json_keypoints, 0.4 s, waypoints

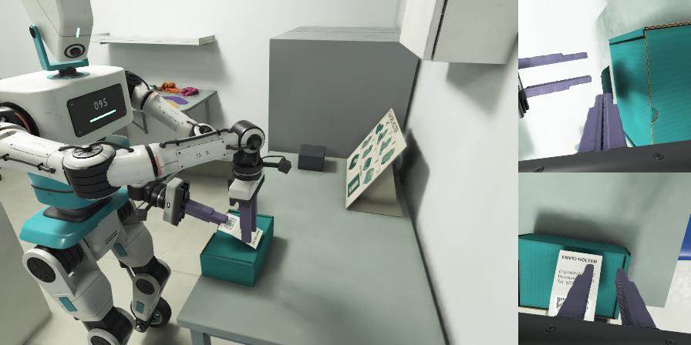R 586 -87 141, 0 0 -100, -1 -100 0, 34. L 495 -41 128, 97 -1 -25, -25 0 -97, 0. Base. Camera 777 -693 650, -23 85 -47, 97 26 0
{"right": {"points": [585.6, -87.4, 261.4, 586.0, -60.1, 141.4, 585.6, -114.1, 141.3]}, "left": {"points": [379.3, -39.6, 158.5, 492.8, -40.5, 118.3, 497.9, -40.5, 137.8]}, "base": [0.0, 0.0, 0.000]}

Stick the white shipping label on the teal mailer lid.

{"right": {"points": [577.2, -43.2, 209.3, 577.7, -14.7, 89.7, 577.4, -68.6, 89.0]}, "left": {"points": [368.6, -38.1, 126.5, 482.1, -39.3, 86.2, 487.3, -39.3, 105.9]}, "base": [0.1, 0.1, 0.000]}
